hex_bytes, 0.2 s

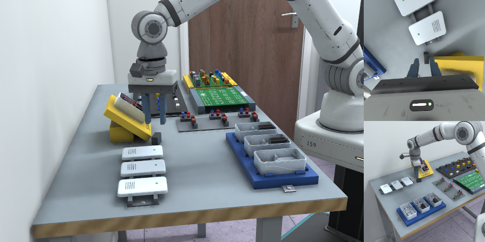R -76 302 854, 0 100 2, -98 0 20, 28. Camera 1200, -1 34 94, 100 3 0

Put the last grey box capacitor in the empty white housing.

7EC84487680E83281BBF9
